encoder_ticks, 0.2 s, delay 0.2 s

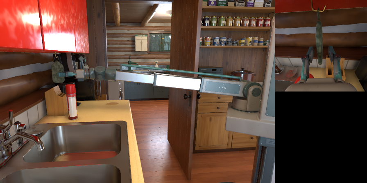R joints -29 97 271 221 59 -12 121, 1054 600 1190, 77 64 0, 64 -77 0, 45. Torso joints 591. Base. Camera 133 1309 1300, 47 -86 -20, -88 -48 0
1721,3147,271,221,2724,1906,3426,45,591,0,0,2048

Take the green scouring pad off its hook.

1719,3146,275,226,2722,1907,3428,5,591,0,0,2048
